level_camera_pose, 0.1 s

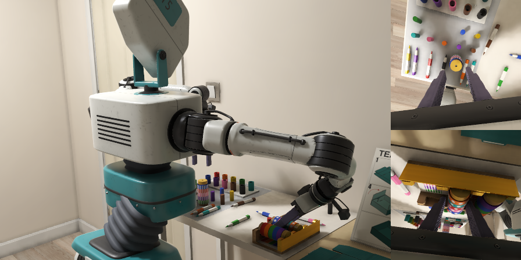R 257 570 1286, -48 70 53, -74 0 -67, 49. L 6 446 1592, 0 100 0, 90 0 -43, 48. Base. Camera 618, -1 20 98, 100 4 0
R564642572452570553426500433049 L501612648500600500590500457048 B500500500

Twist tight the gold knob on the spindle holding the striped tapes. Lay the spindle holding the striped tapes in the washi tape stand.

R564636572452572549429500430049 L501611648
